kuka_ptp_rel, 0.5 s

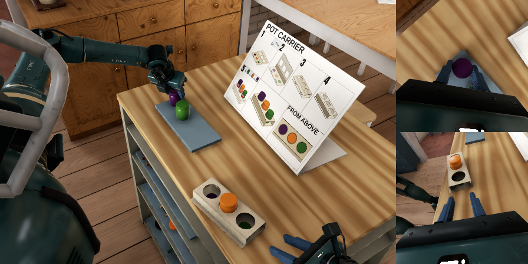R joints 53 5 -30 44 -94 96 -90, 531 2 55, -32 80 -50, 93 37 -1, 36. L joints 92 85 -108 86 -112 56 58, 450 623 61, 32 33 -89, 74 -68 1, 44. Torso joints 381. Camera 226 -325 769, 23 70 -68, 95 -30 0

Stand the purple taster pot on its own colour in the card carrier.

R: PTP_REL {A1 -0.04, A2 0.04, A3 0.01, A4 0.09, A5 0.02, A6 0.01, A7 0.02}
L: PTP_REL {A1 1.43, A2 0.82, A3 1.72, A4 0.82, A5 0.50, A6 2.69, A7 -1.87}
L: GRIP(34.9)
